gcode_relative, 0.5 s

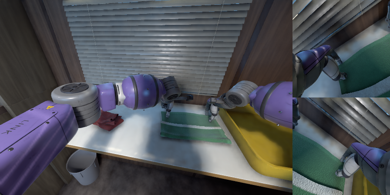R 696 -212 867, 3 1 -100, 100 7 3, 20, tips 15 22 125, 15 71 126, 7 44 74, -10 40 66. L 685 0 867, 2 0 -100, -100 -7 -2, 21, tips 15 -22 124, 15 -72 125, 6 -43 74, -10 -40 66. Base. Head 12 30. Camera 202 18 1231, 85 17 -50, 20 -98 0

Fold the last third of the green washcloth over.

T1 G91 G1 X-0.1 Y0.2 Z-0.3 A0.0 B0.0 C0.0 S11.6
T1 M100 (thumb) -0.4 5.6 -0.1
T1 M100 (index) 0.1 -4.6 -0.1
T2 G91 G1 X-0.5 Y-0.2 Z-1.7 A0.0 B0.0 C0.0 S14.0
T2 M100 (thumb) 1.0 -5.1 -0.1
T2 M100 (index) 0.1 4.7 0.0
